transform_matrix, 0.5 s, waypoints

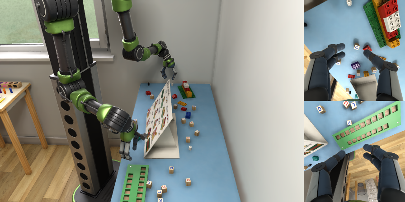R 358 -266 956, 0 0 -100, 0 -100 0, 43, tips 0 -31 145, 12 30 147, -12 30 147. L 193 623 874, 0 1 -100, 100 -9 0, 44, tips 0 31 145, 12 -30 146, -12 -30 146. Base. Camera 783 -926 1693, -37 77 -53, 91 41 -3
right matrix: 1.000 0.004 0.003 0.358 0.004 -1.000 0.002 -0.266 0.003 -0.002 -1.000 0.956; gripper: 0.043; thumb: 0.000 -0.031 0.145; index: 0.012 0.030 0.147; middle: -0.012 0.030 0.147
left matrix: 0.089 0.996 0.005 0.193 0.996 -0.089 0.006 0.623 0.007 0.004 -1.000 0.874; gripper: 0.044; thumb: 0.000 0.031 0.145; index: 0.012 -0.030 0.146; middle: -0.012 -0.030 0.146
base: 0.000 0.000 0.000

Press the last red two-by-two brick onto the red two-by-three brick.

right matrix: 1.000 0.004 0.003 0.358 0.004 -1.000 0.002 -0.266 0.003 -0.002 -1.000 0.957; gripper: 0.044; thumb: 0.000 -0.031 0.146
left matrix: 0.212 0.977 0.004 0.160 0.977 -0.212 0.005 0.605 0.006 0.003 -1.000 0.857
